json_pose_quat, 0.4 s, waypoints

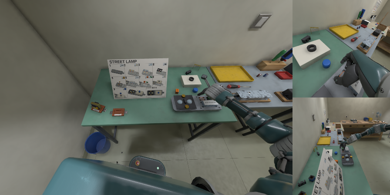R 648 -311 928, 31 22 -92, 62 -79 2, 32, tips 15 14 124, 15 79 126, 6 44 74, -10 40 66, -21 39 60. Base. Camera 124 10 1512, 56 12 -82, 20 -98 0
{"arm": {"position": [0.648, -0.311, 0.928], "rotation": [0.056, -0.927, -0.321, -0.188], "gripper": 0.032, "thumb": [0.015, 0.014, 0.124], "index": [0.015, 0.079, 0.126], "middle": [0.006, 0.044, 0.074], "ring": [-0.010, 0.040, 0.066], "little": [-0.021, 0.039, 0.060]}, "base": [0.000, 0.000, 0.000]}

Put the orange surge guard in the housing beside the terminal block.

{"arm": {"position": [0.660, -0.239, 0.932], "rotation": [0.108, -0.827, -0.523, -0.176], "gripper": 0.033}}
